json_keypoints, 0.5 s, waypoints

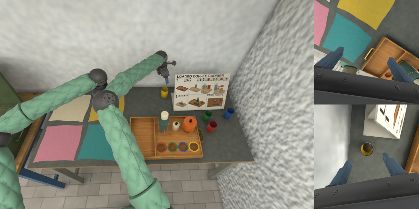R 891 -584 1042, 0 -21 -98, -100 -4 0, 77. L 737 -146 1126, 0 0 -100, 0 -100 0, 110. Base. Camera 120 -213 1902, 53 -22 -82, -34 -94 3
{"right": {"points": [890.7, -558.5, 1159.0, 939.9, -581.7, 1041.5, 842.6, -585.6, 1041.9]}, "left": {"points": [737.7, -146.2, 1246.1, 737.5, -210.9, 1126.0, 737.5, -80.9, 1126.3]}, "base": [0.0, 0.0, 0.000]}

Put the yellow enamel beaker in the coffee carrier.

{"right": {"points": [892.6, -572.4, 1032.1, 942.6, -594.5, 914.7, 845.3, -598.6, 914.5]}, "left": {"points": [737.5, -145.6, 1246.4, 737.3, -210.4, 1126.3, 737.3, -80.4, 1126.5]}}
